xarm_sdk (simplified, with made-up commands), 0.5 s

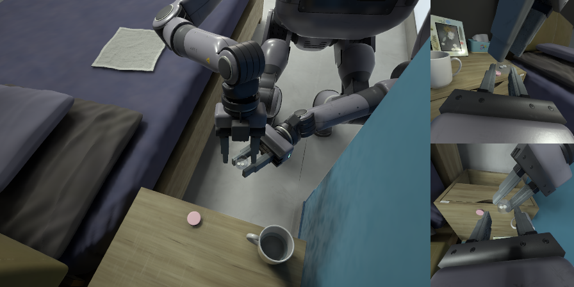R 551 -202 145, 29 4 -96, -17 99 -1, 50. L 550 -196 96, 75 -66 5, -66 -75 -1, 29. Camera 806 -164 600, -51 -18 -84, -21 97 -8
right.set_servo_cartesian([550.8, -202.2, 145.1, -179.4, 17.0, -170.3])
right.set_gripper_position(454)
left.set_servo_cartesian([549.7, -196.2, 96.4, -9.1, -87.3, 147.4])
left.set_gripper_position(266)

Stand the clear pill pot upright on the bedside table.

right.set_servo_cartesian([545.5, -198.4, 127.5, -179.6, 16.8, -170.3])
right.set_gripper_position(156)
left.set_servo_cartesian([549.8, -196.0, 96.4, -9.0, -87.3, 147.3])
left.set_gripper_position(456)
